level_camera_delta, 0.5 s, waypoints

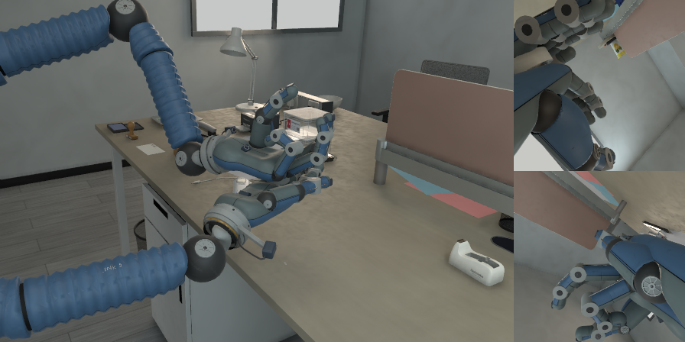R 76 272 895, 27 -86 43, 44 51 74, 45, tips 92 165 119, 46 229 154, 8 244 164, -31 230 157. L 101 221 887, 46 -83 -31, -72 -55 42, 64, tips 27 -30 198, 41 -120 200, 11 -120 199, -18 -64 107. Camera 625, 1 37 93, 100 -2 0

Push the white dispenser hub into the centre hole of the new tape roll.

R504480506506501502498t500500500i500500500m500498502r500497503 L495528499493499497499t500500500i500500500m500500500r500500500
